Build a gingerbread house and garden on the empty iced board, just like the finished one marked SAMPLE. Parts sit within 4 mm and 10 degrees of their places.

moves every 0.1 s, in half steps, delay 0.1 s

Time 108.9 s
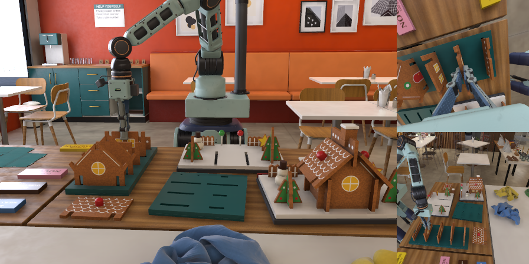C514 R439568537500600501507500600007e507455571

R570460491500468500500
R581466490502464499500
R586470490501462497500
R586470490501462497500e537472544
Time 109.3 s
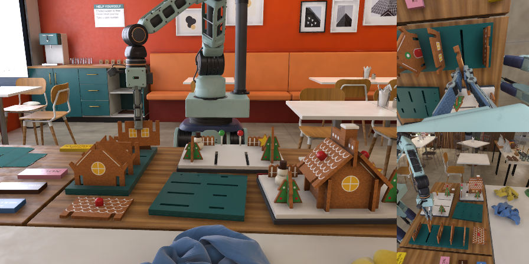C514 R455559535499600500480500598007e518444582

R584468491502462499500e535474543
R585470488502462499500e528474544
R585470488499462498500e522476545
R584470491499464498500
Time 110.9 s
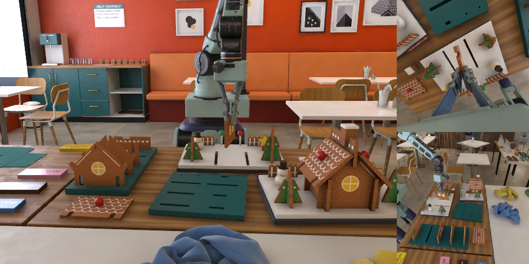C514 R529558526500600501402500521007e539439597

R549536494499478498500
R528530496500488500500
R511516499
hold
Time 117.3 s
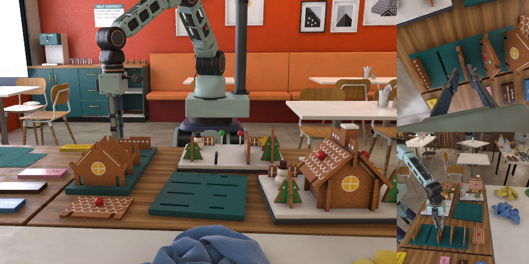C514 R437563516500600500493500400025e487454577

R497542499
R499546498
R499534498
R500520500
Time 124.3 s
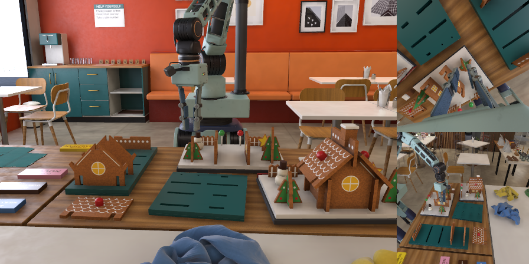C514 R490557517501600501413501550025e525445583

R434492474498536501500
R435492476500538500500
R438492474500538500500
R436492474499536503500
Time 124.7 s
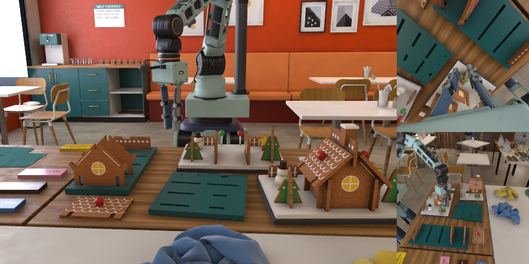C514 R476555511501600500431501573025e520450576

R436492473499536503500e481532465
R434492474500538500500e478534464
R437492475500536500500
R436492474498536501500
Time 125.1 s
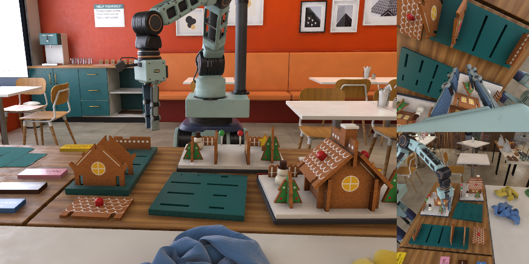C514 R464553506501600501451500587025e517455570

R436492473498536501500
R437492475498536501500
R437494475498538501500
R438496474500536500500
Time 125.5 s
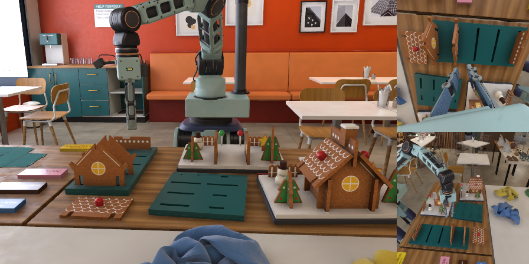C514 R449551501500600500477500597025e508463563

R442498477500532500500
R451502481498526501500
R468508488498518501500
R485510492498510501500
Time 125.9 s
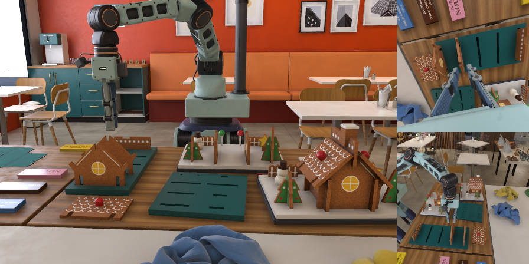C514 R436551496500600500504500600025e496473559

hold
hold
R500500500
hold
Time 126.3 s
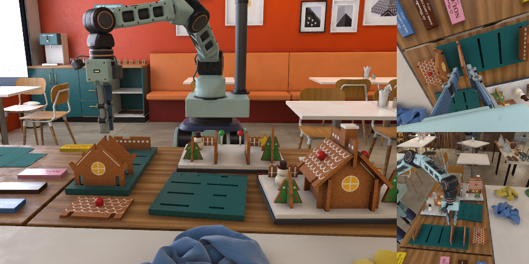C514 R435552495500600500507500600025e495474558

R498508501
R498522501502500499500
R498536501
R498542501
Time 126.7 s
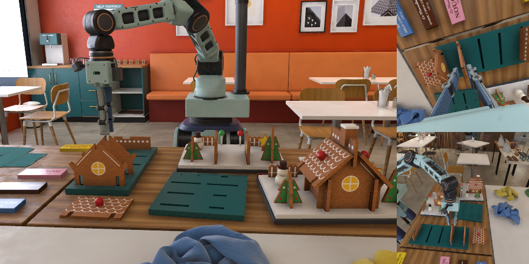C514 R435554495500600500507500600025e495475558

R501538502
R500528500
R500518500
hold
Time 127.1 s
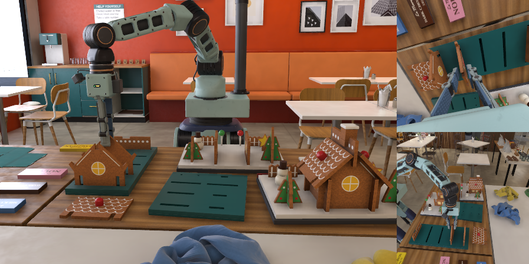C514 R434563495500600501507499600025e495478556

hold
R500500500500502500475
hold
hold
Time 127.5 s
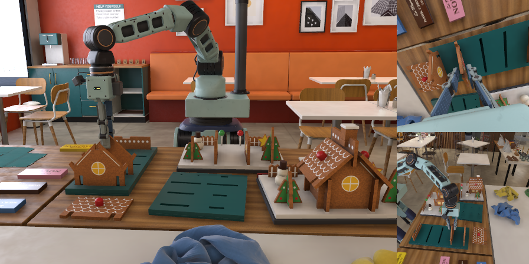C514 R434563495500600501507499600017e495478556

hold
hold
hold
R500496500
R500478500
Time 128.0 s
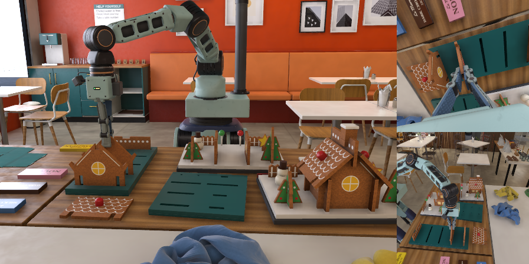C514 R434563495500600501507499600007e495478556

R505458502e509488504
R527452513
R555454525
R575454534
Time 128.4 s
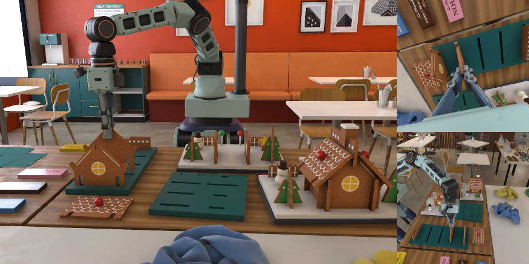C514 R438555497500600500507500600007e502470559

R588456541
R594460543
R592462543
R595462544502498499500
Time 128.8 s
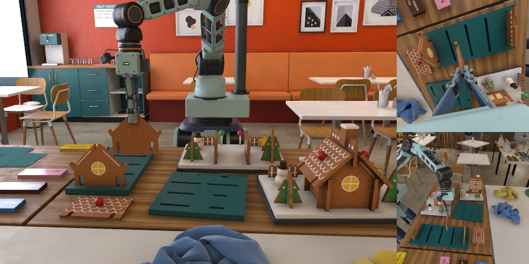C514 R455547505500600499507501600007e515459567

R595460544e563450561
R592462543
R594464543
R595472544
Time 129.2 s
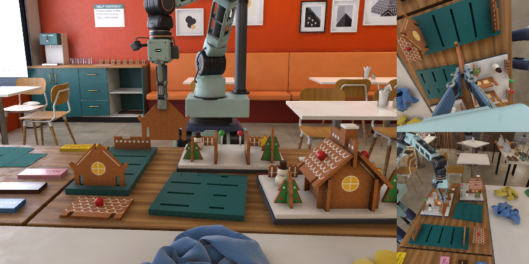C514 R478538515500600499507501600007e531444586

R597482545
R599492544
R600498546
R598502547e518478567
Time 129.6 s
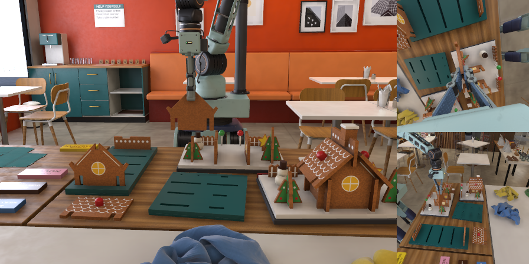C514 R497535524500600499506501600007e535438599

R597502545
R594502543
R579504537
R555510527
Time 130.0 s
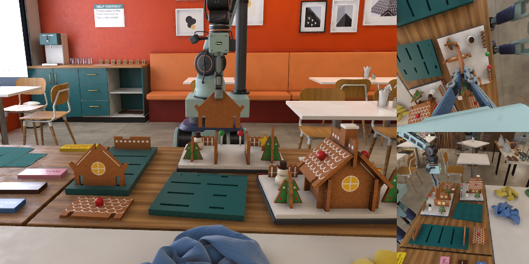C514 R520535535500600499506501600007e537432616

R534514516
R515510506
hold
hold
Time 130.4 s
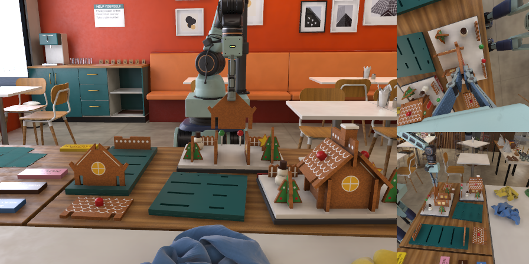C514 R527538538500600500507500600007e538432618

R500504500
R502510499501500502500
R502514499
R499518498
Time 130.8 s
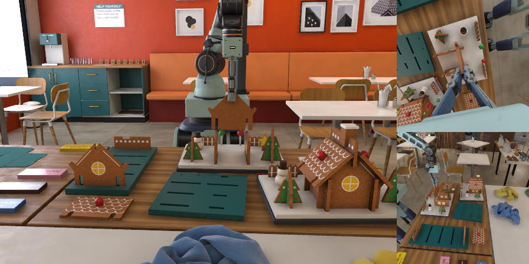C514 R527539538499600501506499600007e539433616

R497526499
R500536500
R501544502
R500546500
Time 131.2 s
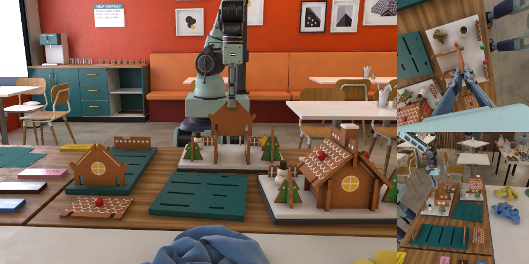C514 R527546538500600501507499600007e542435613

R498548501
R500546500
R500538500
R500530500
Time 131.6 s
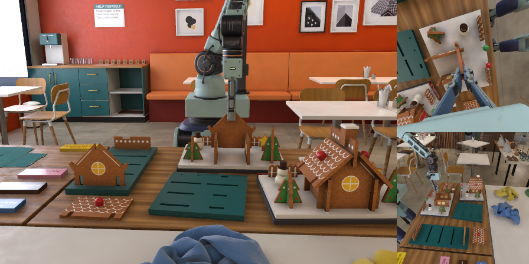C514 R527556538500600501506499600007e546438607

R500516500
hold
hold
hold
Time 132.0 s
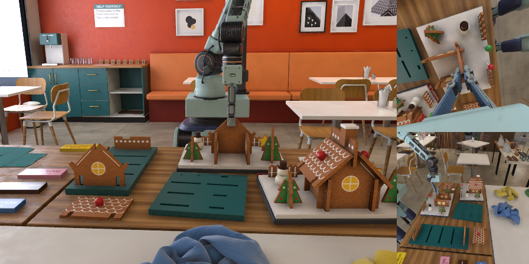C514 R527559538500600500507500600007e546438607

R500502500502500499517
hold
R500502500500500500500
hold
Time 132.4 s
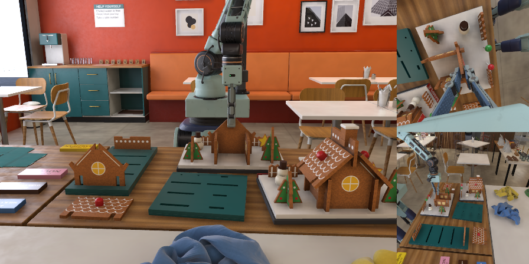C514 R527559538500600501507499600019e546438606

hold
hold
R500478500
R500438500e485484535
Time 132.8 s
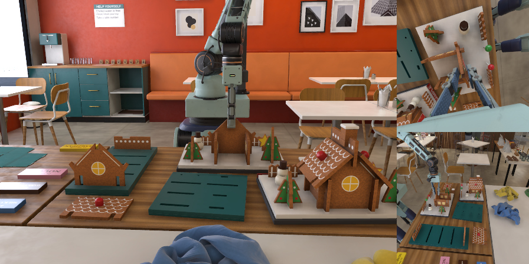C514 R527559538500600501507499600024e545438607

R480426493e480484527
R445450478
R417480461
R405498456
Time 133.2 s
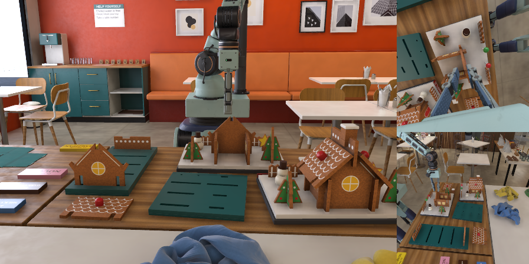C514 R521547536500600500506500600024e542435610

R403506455
R401508456
R401508456498500501500
R402508458
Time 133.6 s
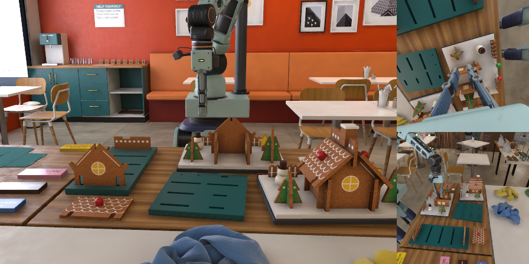C514 R500547526500600501507499600024e538440595

R405508458
R404508457
R401508456e455540438
R404508457e451544440
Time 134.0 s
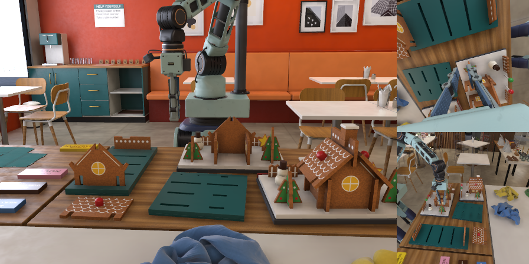C514 R479549516500600501507499600024e529448580

R406506457
R410506460
R426506468
R444506476
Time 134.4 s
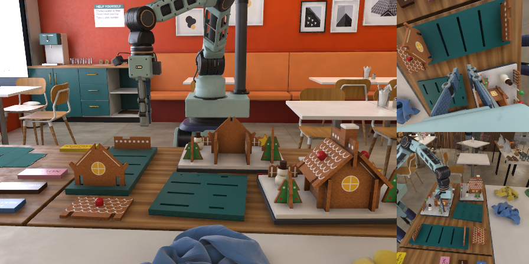C514 R456551506500600501507499600024e514460566

R467502486
R487500493
hold
hold
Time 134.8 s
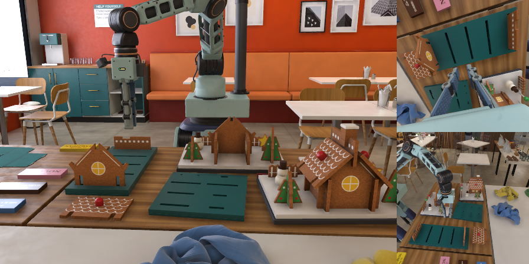C514 R450551504500600501507499600024e510462564

R500500500
B504498500
B514493500
B528486500
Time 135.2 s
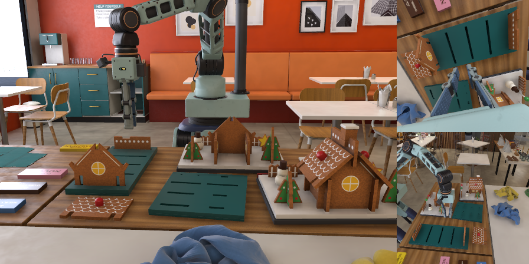C514 R450551503500600500507500600024e510462564

B540479501
B546476501
B546476500
B541479500
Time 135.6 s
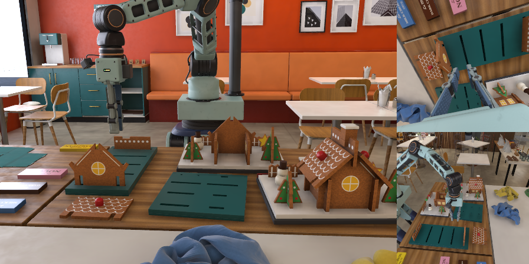C514 R441551488500600500507500600024e502462549

B530485500
B515492500
hold
hold
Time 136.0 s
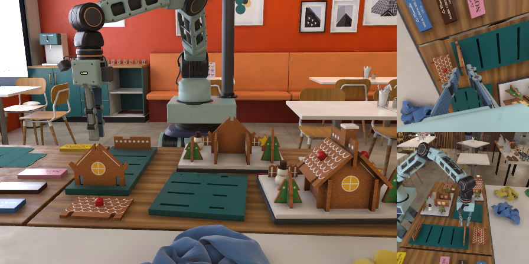C514 R433552474500600501507499600024e493462535

hold
hold
hold
R500502500
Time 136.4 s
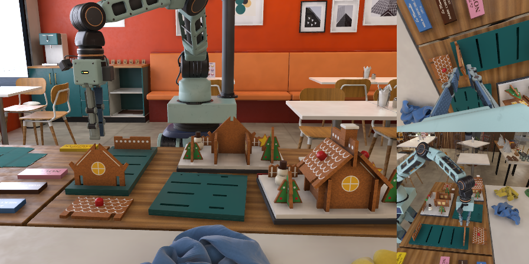C514 R433551475500600500507500600024e494462536

R497516495
R496532493502500499500
R499542494
R501544497
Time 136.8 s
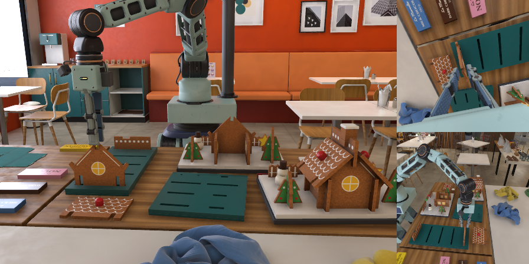C514 R433556474500600501507499600024e493464534

R500538500
R498528501
R500514500
hold
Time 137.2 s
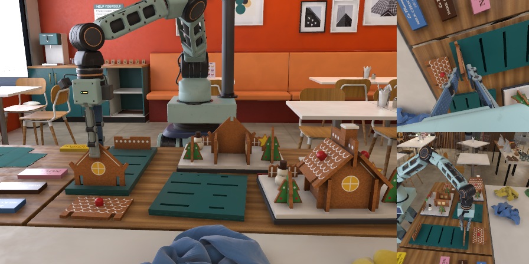C514 R433563474500600501507499600024e492467532

hold
R500500500500500500475
hold
hold
hold
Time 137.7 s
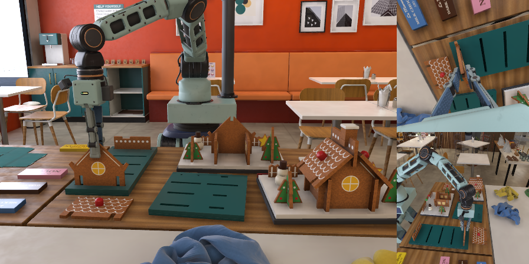C514 R433563474500600501507499600008e492467532

hold
hold
R500496500
R500478500
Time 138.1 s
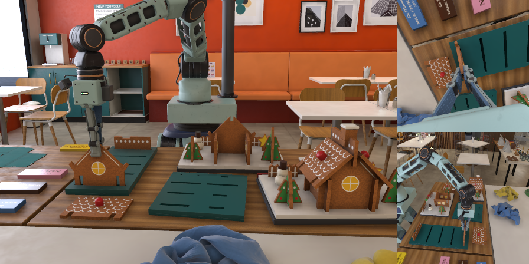C514 R433563474500600501507499600007e492467532

R504458503
R527454513
R556460524
R579468532
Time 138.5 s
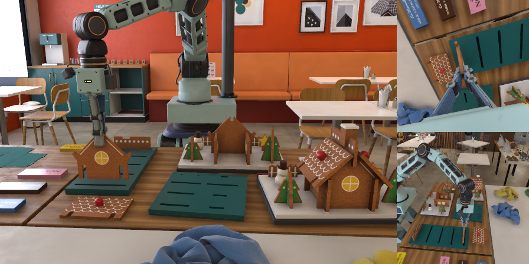C514 R437556476500600501507499600007e494463535

R589472538e569454547
R594472540
R597472541
R594474540
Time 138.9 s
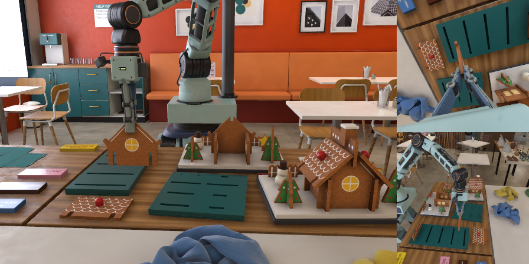C514 R459549485500600500507500600007e511449550

R594474540
R597472541
R597472541
R594474540
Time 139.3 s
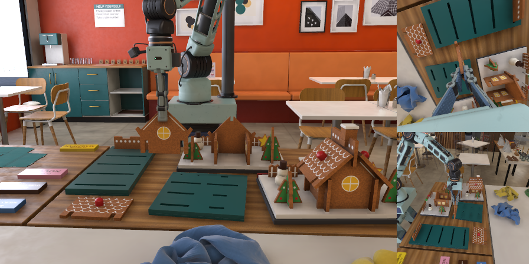C514 R478543493500600500507500600007e518442561

R593474538e521474568
R594474540e515476569
R597474541e505476568
R595480542e498480563
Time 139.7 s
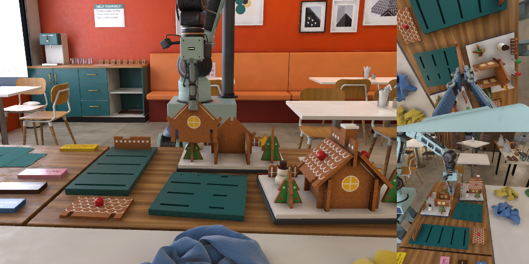C514 R499538502500600500507500600007e522436578

R595488542e495484555
R589496538e496488543
R579500532e497492533
R558508523e503498519
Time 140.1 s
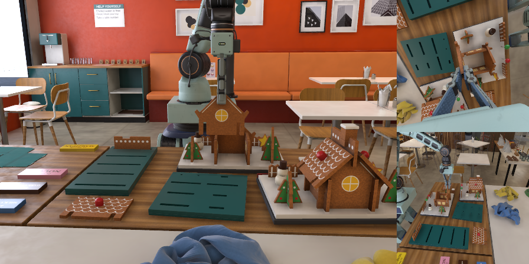C514 R521536511499600500507500600007e521432592

R532514512e507500508
R512510505e504500503
R504502503
hold
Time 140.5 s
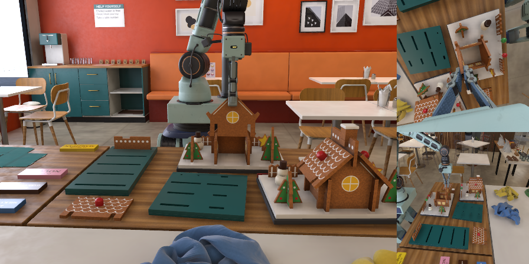C514 R525538513500600501507499600007e522432593

R500500500
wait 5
R499504498
R501510497
R501514497
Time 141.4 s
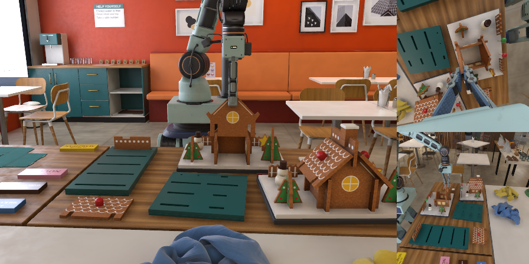C514 R525538513500600501507499600007e523432592

R499518498
R498526501
R500536500
R500542500
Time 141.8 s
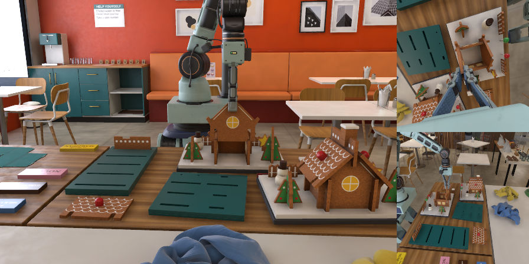C514 R525544513500600501506499600007e526434589

R500546500
R498548501
R498546501
R500538500
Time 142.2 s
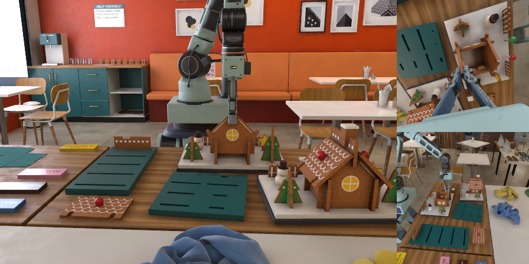C514 R525554513500600501506499600007e531437585

R500528500
R500516500498500501500
hold
hold
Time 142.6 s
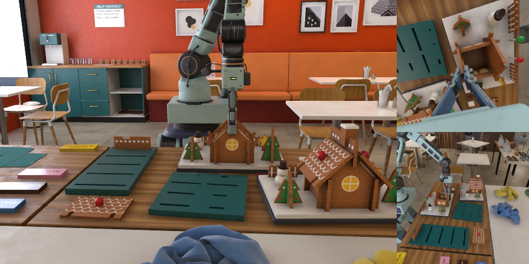C514 R525559513500600501506499600007e532438583

hold
R500502500500500500517
hold
hold
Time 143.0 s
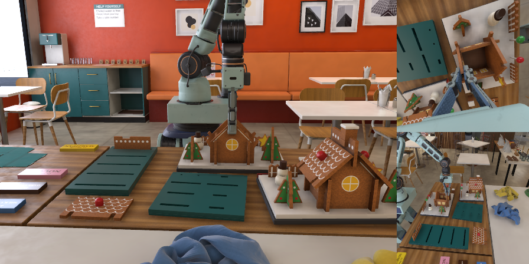C514 R525559513500600501506499600014e532438583

hold
R500476500
R502438499
R483428511
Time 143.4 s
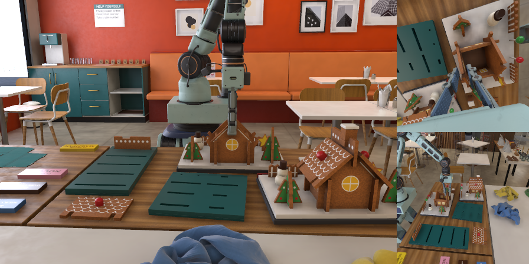C514 R525556513500600500507500600024e529436586

R450454529e447472536
R424486541
R416508546
R412520548
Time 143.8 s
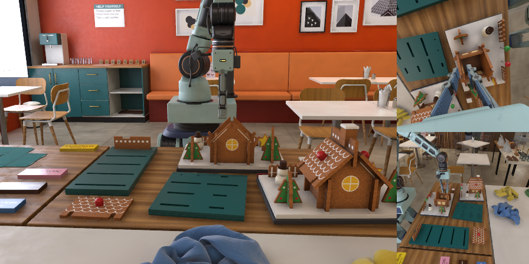C514 R513548519500600500506500600024e515430594

R414524547
R414524547
R414524547
R416524546
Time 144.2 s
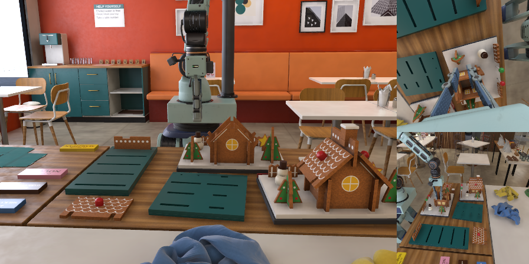C514 R497552528501600500506500600024e503428597

R414524547
R414524547
R414524547e456504519
R414524547e463504515
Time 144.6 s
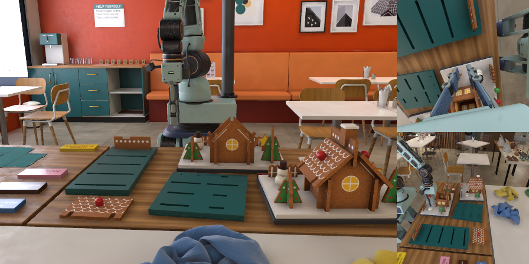C514 R478558539501600500506500600024e488427601

R413524545e464506513
R413524545e457508517
R413524545e451510519
R417522545e451510519
